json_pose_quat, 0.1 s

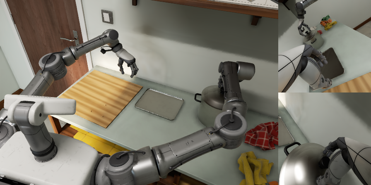R 745 -582 1029, 1 -1 -100, 98 22 0, 72, tips 11 7 134, 25 96 135, 7 94 135, -11 44 70. L 740 -37 1049, 0 0 -100, 13 99 0, 45, tips 14 -20 134, 26 -82 135, 7 -82 135, -11 -43 71. Base. Camera -237 -385 1768, 74 21 -64, 27 -96 -1
{"right": {"position": [0.745, -0.582, 1.029], "rotation": [0.007, 0.625, 0.780, -0.003], "gripper": 0.072, "thumb": [0.011, 0.007, 0.134], "index": [0.025, 0.096, 0.135], "middle": [0.007, 0.094, 0.135], "ring": [-0.011, 0.044, 0.070]}, "left": {"position": [0.740, -0.037, 1.049], "rotation": [0.002, -0.063, -0.998, 0.000], "gripper": 0.045, "thumb": [0.014, -0.020, 0.134], "index": [0.026, -0.082, 0.135], "middle": [0.007, -0.082, 0.135], "ring": [-0.011, -0.043, 0.071]}, "base": [0.000, 0.000, 0.000]}

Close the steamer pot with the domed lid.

{"right": {"position": [0.745, -0.582, 1.028], "rotation": [0.006, 0.625, 0.780, -0.005], "gripper": 0.061, "thumb": [0.012, 0.013, 0.134], "index": [0.025, 0.092, 0.135], "middle": [0.007, 0.088, 0.135], "ring": [-0.011, 0.044, 0.071]}, "left": {"position": [0.740, -0.038, 1.049]}}
